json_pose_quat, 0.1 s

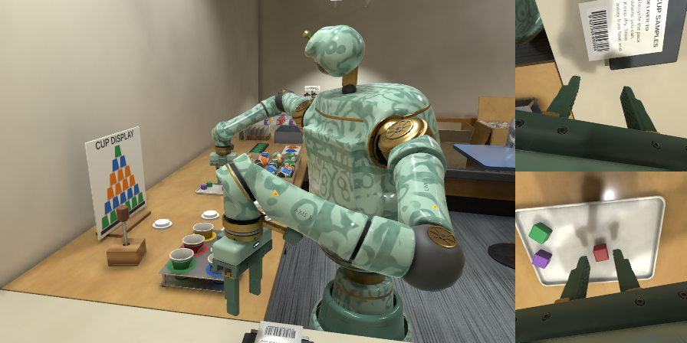R 311 -599 46, 0 0 -100, -94 34 0, 33. L 472 336 132, 1 0 -100, 75 66 0, 57. Base. Camera 610 872 518, -28 -92 -28, -96 29 -1
{"right": {"position": [0.311, -0.599, 0.046], "rotation": [0.002, 0.575, -0.818, 0.002], "gripper": 0.033}, "left": {"position": [0.472, 0.336, 0.132], "rotation": [0.003, 0.414, 0.910, 0.001], "gripper": 0.057}, "base": [0.000, 0.000, 0.000]}

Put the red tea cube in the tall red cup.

{"right": {"position": [0.311, -0.598, 0.032], "rotation": [0.001, 0.573, -0.820, 0.003]}}
